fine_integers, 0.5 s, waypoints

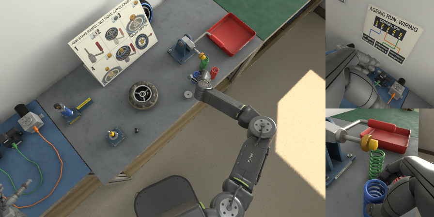R 635 -431 83, 52 17 -84, 32 -95 0, 31, tips 12 17 104, 20 61 105, 5 61 105, -8 34 52, -17 33 47. L 415 368 418, 79 -29 -54, -32 -95 5, 81, tips 13 10 103, 18 -89 104, 3 -89 105, -11 -90 102, -24 -88 86. Base. Camera 247 -73 1125, 27 -11 -96, -41 -91 -1
63450,-43148,8286,-28928,-4724,-8589,3118,1202,1719,10424,1988,6090,10505,515,6103,10480,-810,3411,5198,-1714,3273,4744,41493,36838,41792,25746,-3830,13836,8060,1261,1029,10332,1775,-8899,10427,331,-8948,10526,-1057,-9013,10209,-2366,-8785,8576,0,0,0

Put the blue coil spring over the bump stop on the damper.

63413,-43144,11503,-28946,-4716,-8661,1617,1429,3503,10020,1881,5115,10301,454,5240,10267,-805,3405,4909,-1741,3277,4405,41444,36902,41789,25735,-3823,13850,8060,1261,1028,10332,1775,-8898,10427,331,-8947,10526,-1057,-9014,10208,-2366,-8785,8576,-8,43,1
